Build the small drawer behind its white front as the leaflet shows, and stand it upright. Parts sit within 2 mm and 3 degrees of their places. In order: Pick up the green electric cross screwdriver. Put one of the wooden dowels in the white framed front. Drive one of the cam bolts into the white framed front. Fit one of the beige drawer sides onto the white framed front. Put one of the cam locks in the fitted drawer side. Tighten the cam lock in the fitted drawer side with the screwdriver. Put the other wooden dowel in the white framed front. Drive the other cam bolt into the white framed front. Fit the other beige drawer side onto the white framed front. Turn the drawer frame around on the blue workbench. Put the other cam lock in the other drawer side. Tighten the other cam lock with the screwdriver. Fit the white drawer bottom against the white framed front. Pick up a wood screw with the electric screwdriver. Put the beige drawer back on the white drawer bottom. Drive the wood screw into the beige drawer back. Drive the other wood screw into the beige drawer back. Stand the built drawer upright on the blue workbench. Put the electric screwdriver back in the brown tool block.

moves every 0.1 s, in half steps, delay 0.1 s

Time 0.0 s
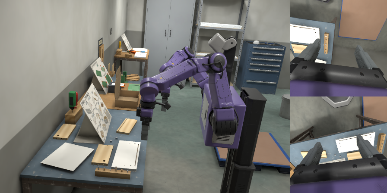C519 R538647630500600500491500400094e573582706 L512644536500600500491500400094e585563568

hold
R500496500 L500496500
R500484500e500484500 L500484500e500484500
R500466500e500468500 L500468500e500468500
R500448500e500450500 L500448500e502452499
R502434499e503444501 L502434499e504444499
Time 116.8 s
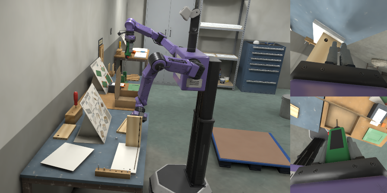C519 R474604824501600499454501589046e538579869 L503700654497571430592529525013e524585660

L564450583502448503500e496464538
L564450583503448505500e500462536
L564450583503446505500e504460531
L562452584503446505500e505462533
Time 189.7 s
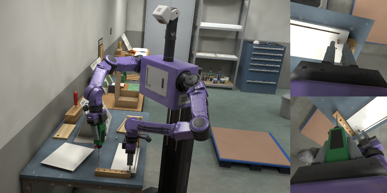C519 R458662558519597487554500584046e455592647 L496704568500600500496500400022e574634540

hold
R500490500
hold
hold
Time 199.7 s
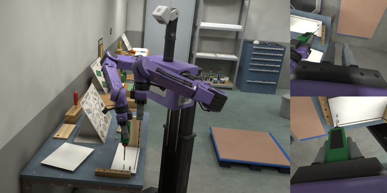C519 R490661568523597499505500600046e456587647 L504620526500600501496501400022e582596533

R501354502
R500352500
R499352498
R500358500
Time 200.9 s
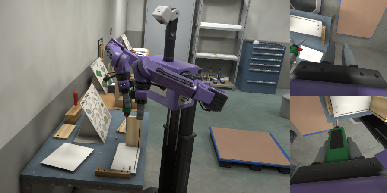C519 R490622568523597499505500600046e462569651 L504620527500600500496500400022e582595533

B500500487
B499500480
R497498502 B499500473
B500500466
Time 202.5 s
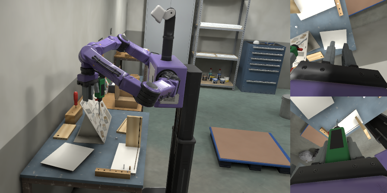C519 R447622615519597487557499582046e467569698 L437620573500600500443500418022e511595536

B499500408
B499500407
B499499406
B499499405
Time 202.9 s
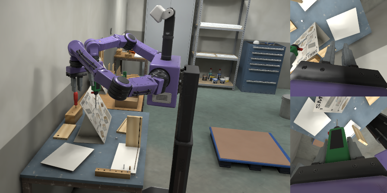C519 R438622643516597483576499565046e478569718 L418620604500600500424501435022e480595550

B499499407
B499499408
B499499409
B499499411
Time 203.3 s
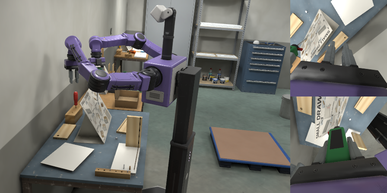C519 R436622672511597479590500544046e493569735 L406620640500600500410500456022e452595571

B499499414
B499499417
B499499421
B499499425
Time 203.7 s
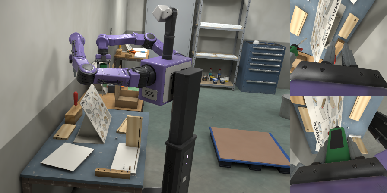C519 R441622699506597477598500522046e511569746 L404620674500600500402500478022e433595597

B499499430
B499499435
B499499440
L501500497 B499499446
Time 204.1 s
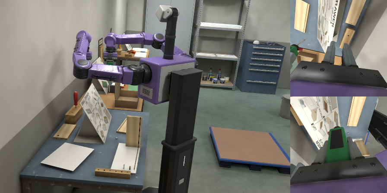C519 R449622719501597477600500503046e528569752 L409620702500600500400500497022e422595622

B499499451
B499498458
R501498497 L501498497 B499498464
L501498497 B499498472
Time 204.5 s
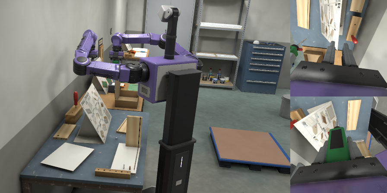C519 R457622731498597477599500490046e540569755 L415620720500600500401500510022e417595640

B499498478
L501500497 B499498486
R499498496 L499500496 B499498493
hold
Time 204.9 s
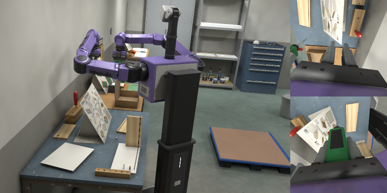C519 R461622736497597477599500484046e546569755 L418620727500600500401500516022e416595648

hold
R499496498
hold
hold
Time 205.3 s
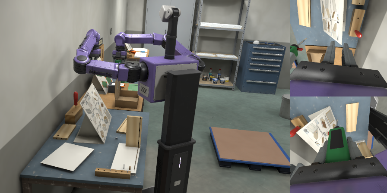C519 R461622736497597477599500484046e546569755 L418620726500600500401500516022e416595648

hold
hold
R535492525503500501500 L467524476491498501540 B500500500
R570486552504500499500 L436548453482496502540
R601480577507500500500 L407568434475494502540
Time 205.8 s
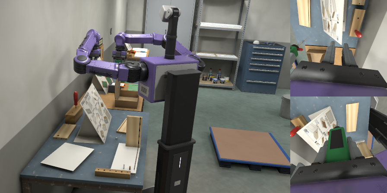C519 R461622736497597477599500484046e547568755 L417620726500600499401500516031e416595648

R614478586506500498500 L401574429473494503533
R615476585508500497500 L403576425473494503500
R614478583508500497500 L407582420473494503500
R614478583508500497500 L419590417476494504500
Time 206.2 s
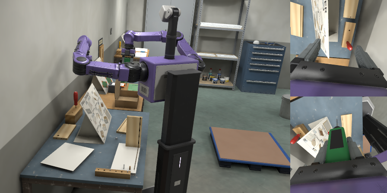C519 R478619749496598481599501484046e563563765 L402632715500599485401501512094e416597643

R613478584508500497500 L432598415478494503500
R614478586508500497500 L452604412481496503500
R615478585508500497500 L469610413482496502500
R615478585508500497500 L480612411485498503500
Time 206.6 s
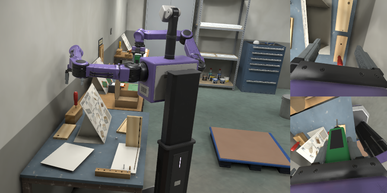C519 R495616762497599485599501484046e581560769 L390647702499596473400502509094e416600637

R614478583508498497500 L485614412486496504500
R614478583508498497500 L485614412486496504500
R614478583508500497500 L488616412488496503500
R613478584508500497500 L489616414489498502500
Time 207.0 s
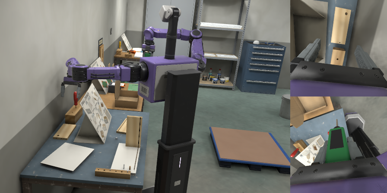C519 R514613776498599489599501484046e598560770 L387666688498593464400501507094e418604630

R614478586508500497500 L489616414491498501500
R613478584508500497500 L489614414
R613478584508500497500 L490614418496498501500
R613478584508500497500 L493612438
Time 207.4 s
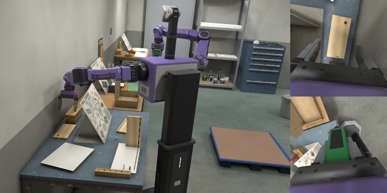C519 R532610790498600493599501484046e613561768 L385685674498591459400500505094e419606625

R613478584508500497500 L495604460498500501500
R614478586508500497500 L498574482
R609480582508500497500 L500540493
R579484558
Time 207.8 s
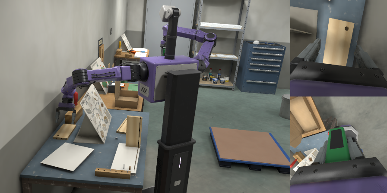C519 R550607803499600497599501484046e623563765 L384702665498590457400501505094e419609626

R547490531
hold
hold
R497496499502500499500
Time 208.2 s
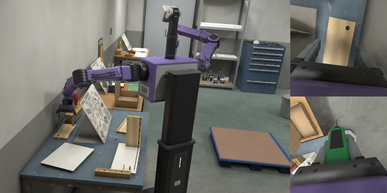C519 R560605810500600499599500484046e628564763 L384703665498591458400500505094e419609626

hold
L500508500
L500522500
L498538501
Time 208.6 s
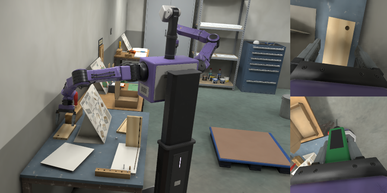C519 R560605811500600500599500484046e628564763 L384704665498591458400500505094e419609626

L496548501
L497542502e498520518
hold
L500510500
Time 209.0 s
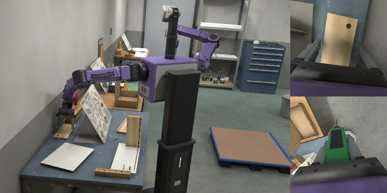C519 R560605810500600500599500484046e628564763 L383710666498590457400500505094e418612630

L499502498
hold
hold
L500504500
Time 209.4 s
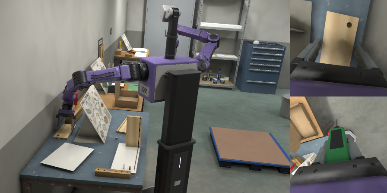C519 R560605810500600500599500484046e628564763 L383712666498591458400500505094e419613630

L502508499
L502512499
L502514499
L502518499
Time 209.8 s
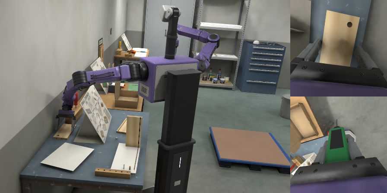C519 R560605810500600500599500484046e628564763 L383713666498591458400500505094e419613630

L500520500
L500518500
L500510500501500502500
hold
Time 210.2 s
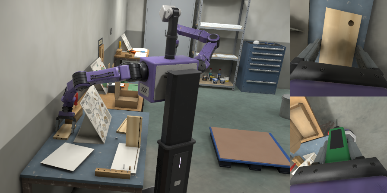C519 R560605810500600500599500484046e628564763 L383716666498591458400500505094e418614632

hold
hold
L500500500500500500460
L500500500500500500460
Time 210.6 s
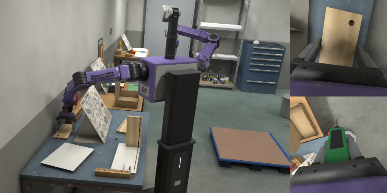C519 R560605810500600500599500484046e628564763 L383716666497591458400499505094e418615632

L500500500500500500460
L500500500500500500490
L500500500500500500490
L500500500500500500490
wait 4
L499474498
L500444500
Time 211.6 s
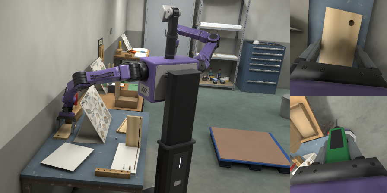C519 R560605810500600500599500484046e628564763 L383716666497591458400499505090e418615632

L503412505
L509394513
L515384523
L520376530
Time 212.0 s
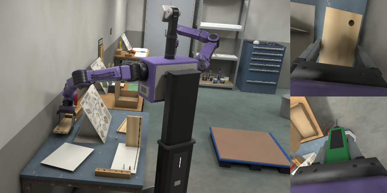C519 R560605810500600500599500484046e628564763 L384703667497591458400499505090e419610627

L523372535499500498500
L522370538
L524368540
L524368540
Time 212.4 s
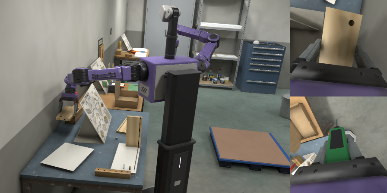C519 R560605810500600500599500484046e628564763 L387682673497591458400499506090e420606622

L526370540
L529372543
L531376551
L533378557
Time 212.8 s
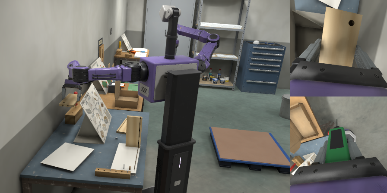C519 R560605810500600500599500484046e628564763 L391662679497591458400499506090e420604622

L536392558
L535404556
L536416558
L541426569
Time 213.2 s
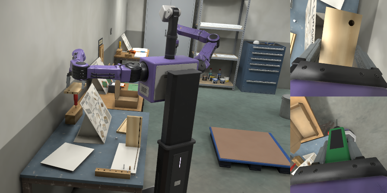C519 R560605811500600500599500484046e628564763 L397644688497591458400500506090e418600629

L550438584e493436576
L561464601e494448590
L561486601e497462590
L545500573e500478565
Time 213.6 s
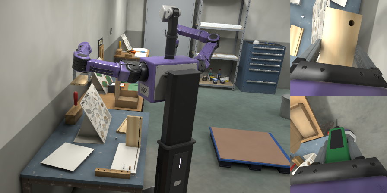C519 R560605810500600500599500484046e628564763 L405635702497590457400500505090e417591640

Le500492533
hold
hold
hold
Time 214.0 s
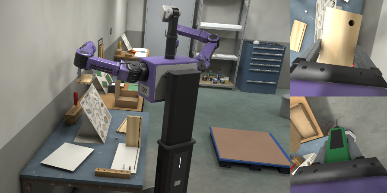C519 R560605811500600500599500484046e628564763 L409636709497591458400500505090e417588648

hold
hold
B499500501
B496500506
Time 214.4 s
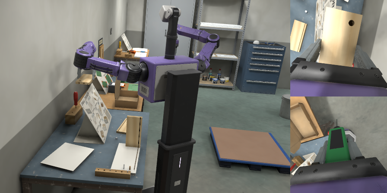C519 R560605811500600500599500484046e628564763 L409636709498591458400500505090e417589648

B490500516
B482500528
R500494493 L500498493 B475499539
B469499548
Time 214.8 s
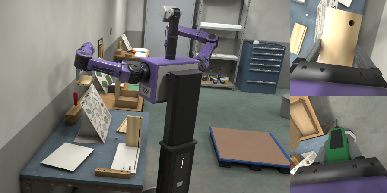C519 R554606808500600499599500489046e626564763 L409636698500590457400500500090e419589640

R500494493 L502496492 B463498556
L501498494 B458498564
B453497572
R502496496 B450497578
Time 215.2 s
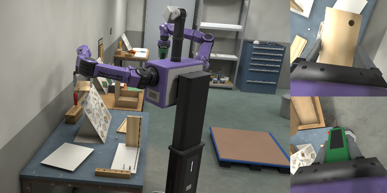C519 R540605794500600500600500506046e618564762 L414636662507591458401500484090e433589609

L504498495 B447496583
R502496496501498502500 L504496495 B445496586
B443495588
B443495588
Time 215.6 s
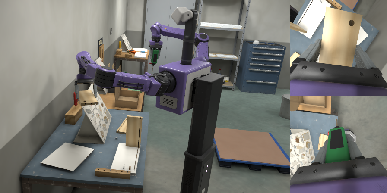C519 R523605771500600500596500529046e606564758 L431636613516591461408500462090e461589567

B444495588
B446496583
R501498502 B448496579
B452496574
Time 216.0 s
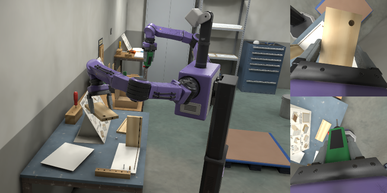C519 R513605743500600500586500551046e596564752 L461636569525591466419500441090e500589531

B456497569
R501498502 B461497559
L498500504 B466498551
B473498542
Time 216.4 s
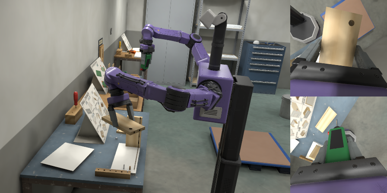C519 R509605721500600500575500566046e589564744 L490636540531591471432500427090e538589509

R501500504500502500500 B479499531
R499500506 L496498505 B486499521
B493499511
L496498505
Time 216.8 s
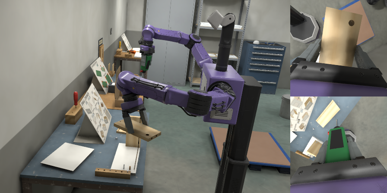C519 R509605712500600500570500571046e587564741 L505636530533591474437500422090e558589502

R498500504
hold
hold
hold
